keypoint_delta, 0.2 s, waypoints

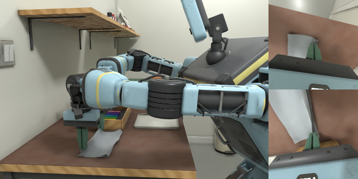R -145 320 1018, 0 100 0, -99 0 13, 2. L -177 320 812, -1 100 0, -99 -1 14, 2. Base. Camera 1152, 0 16 99, 100 2 0

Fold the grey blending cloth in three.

R498506500503500500494500501 L497507501504499499495499500 B500500500
